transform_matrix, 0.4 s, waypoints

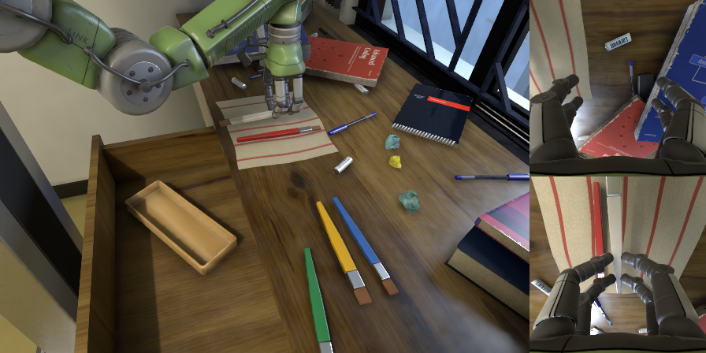R 495 -19 848, 0 -1 -100, -1 100 -1, 9, tips 18 -13 146, 18 12 146, -18 11 146, -18 -11 146. L 516 184 888, 0 0 -100, 4 100 0, 110, tips 18 63 147, 18 -63 147, -18 -63 147, -18 63 147. Base. Camera 265 -617 1256, 22 69 -69, 95 -30 0
right matrix: -1.000 -0.009 0.001 0.495 -0.009 1.000 -0.008 -0.019 -0.001 -0.008 -1.000 0.848; gripper: 0.009; thumb: 0.018 -0.013 0.146; index: 0.018 0.012 0.146; middle: -0.018 0.011 0.146; ring: -0.018 -0.011 0.146
left matrix: -0.999 0.036 0.005 0.516 0.036 0.999 0.001 0.184 -0.005 0.001 -1.000 0.888; gripper: 0.110; thumb: 0.018 0.063 0.147; index: 0.018 -0.063 0.147; middle: -0.018 -0.063 0.147; ring: -0.018 0.063 0.147
base: 0.000 0.000 0.000

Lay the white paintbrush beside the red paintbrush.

right matrix: -0.999 0.036 0.000 0.493 0.036 0.999 0.001 -0.010 0.000 0.001 -1.000 0.817; gripper: 0.000; thumb: 0.018 -0.003 0.142; index: 0.018 -0.003 0.140; middle: -0.018 -0.005 0.140; ring: -0.018 0.005 0.139
left matrix: -0.999 0.036 0.004 0.516 0.036 0.999 0.002 0.184 -0.004 0.002 -1.000 0.888; gripper: 0.111; index: 0.018 -0.064 0.147
